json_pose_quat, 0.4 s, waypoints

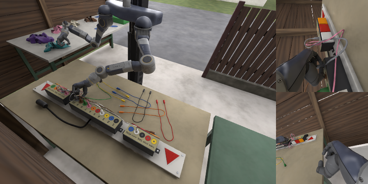R 399 -430 921, 7 82 -57, 100 -9 0, 11, tips 18 28 107, 18 66 108, 6 44 74, -9 40 66, -21 39 59. L 674 177 858, 71 35 -61, -52 85 -11, 0, tips 14 -36 106, 18 -58 110, 6 -45 63, -10 -43 56, -22 -42 51. Base. Camera 862 804 1482, -57 -43 -70, -65 76 6
{"right": {"position": [0.399, -0.430, 0.921], "rotation": [0.312, -0.654, -0.598, -0.342], "gripper": 0.011, "thumb": [0.018, 0.028, 0.107], "index": [0.018, 0.066, 0.108], "middle": [0.006, 0.044, 0.074], "ring": [-0.009, 0.040, 0.066], "little": [-0.021, 0.039, 0.059]}, "left": {"position": [0.674, 0.177, 0.858], "rotation": [0.434, -0.266, 0.858, 0.072], "gripper": 0.000, "thumb": [0.014, -0.036, 0.106], "index": [0.018, -0.058, 0.110], "middle": [0.006, -0.045, 0.063], "ring": [-0.010, -0.043, 0.056], "little": [-0.022, -0.042, 0.051]}, "base": [0.000, 0.000, 0.000]}

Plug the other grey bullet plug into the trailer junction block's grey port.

{"right": {"position": [0.400, -0.430, 0.921], "gripper": 0.012, "middle": [0.006, 0.043, 0.074], "ring": [-0.010, 0.040, 0.066]}, "left": {"position": [0.674, 0.176, 0.854], "rotation": [0.431, -0.265, 0.859, 0.072], "thumb": [0.021, -0.063, 0.086], "index": [0.025, -0.029, 0.085], "middle": [0.006, -0.044, 0.063], "little": [-0.021, -0.041, 0.051]}}
